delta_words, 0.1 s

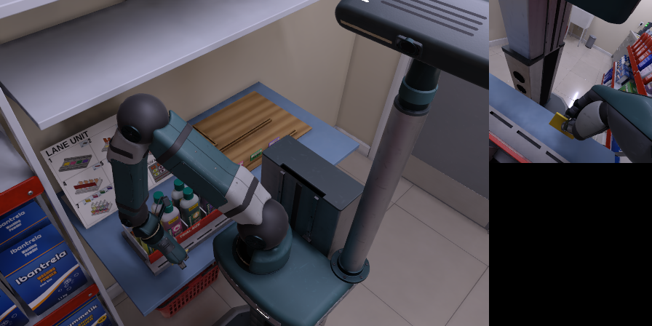R -184 1073 637, 6 94 34, 67 21 -71, 0, tips 14 41 123, 21 53 125, 4 53 125. Base. Camera 2022, 1 72 69, 100 -1 0

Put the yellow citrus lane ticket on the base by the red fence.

R left 7 up 5 ccw 1 tipright 1t505538476i498470482m501484491 B500500500
